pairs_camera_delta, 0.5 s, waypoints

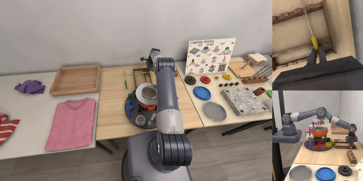R 105 -173 1036, -19 52 83, -12 -85 51, 12. Base. Head -7 54. Camera 765, 0 -58 -81

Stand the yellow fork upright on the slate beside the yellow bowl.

position x=-9 y=-31 z=-139 rotation rx=+2.8 ry=+26.7 rz=-16.9 grip=-12 | base forward=+0 left=+0 turn_left=+0.0
